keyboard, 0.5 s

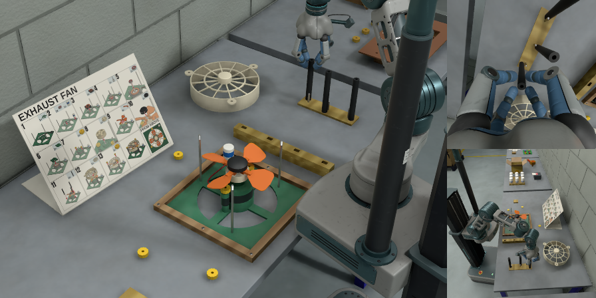R 255 1079 1762, 0 100 0, -86 0 -52, 29, tips 0 -24 157, 24 0 157, 0 24 157, -24 0 157. Base. Camera 2024, 0 63 78, 100 0 0

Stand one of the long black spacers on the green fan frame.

> x15 thumb 0 7 0 index -8 0 0 middle 0 -9 0 ring 9 0 0
